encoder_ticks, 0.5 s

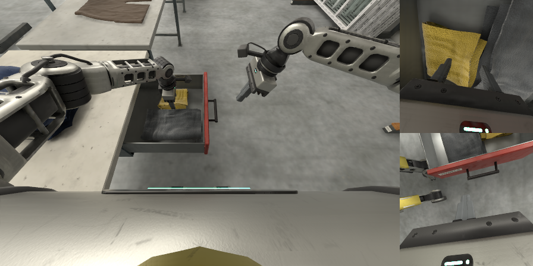R joints 74 50 -81 104 91 -73 -37, 437 -144 871, 1 34 -94, 100 -1 0, 0. L joints 71 17 -101 55 78 -61 -46, 565 132 708, 14 0 -99, -99 0 -14, 66. Torso joints 375. Base. Head 0 62. Camera 104 0 1229, 47 0 -88, 0 -100 0
2892,2614,1123,3236,3085,1217,1622,0,2856,2240,904,2671,2930,1358,1520,66,375,0,0,2048,2047,2754

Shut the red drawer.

2891,2613,1123,3235,3084,1218,1622,0,2897,2275,896,2743,2941,1332,1548,66,376,0,0,2048,2047,2754
